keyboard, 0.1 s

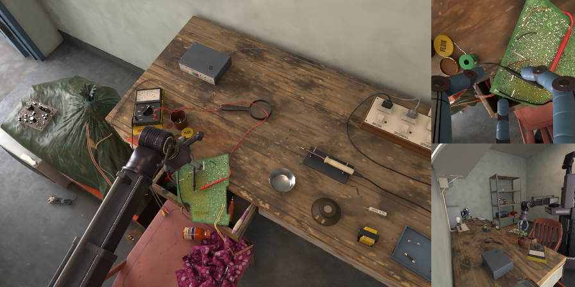R -188 992 458, 15 97 21, 1 21 -98, 59, tips 0 -37 147, 32 19 147, -33 19 147. Camera 1059, -9 88 46, 100 10 0

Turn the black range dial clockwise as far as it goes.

> r10
